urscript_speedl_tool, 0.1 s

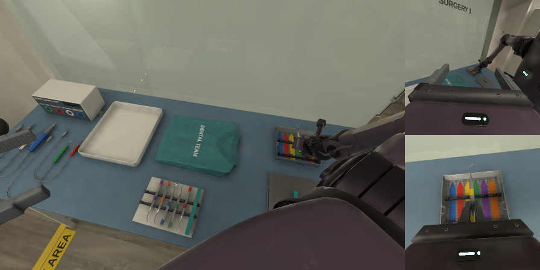R 426 695 502, 14 76 63, 98 0 -22, 9. L -241 239 140, 80 7 60, 60 -7 -79, 110. Base. Camera 1608, 0 78 62, 100 0 0

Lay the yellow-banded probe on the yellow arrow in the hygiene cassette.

speedl(in_tool([-0.039, -0.034, -0.024, 0.00, 0.00, 0.00]), a=5) # right
rq_move(240) # right
speedl(in_tool([0.000, 0.001, 0.004, 0.00, 0.00, 0.00]), a=5) # left
rq_move(0) # left
set_base([0.000, 0.000, 0.00])
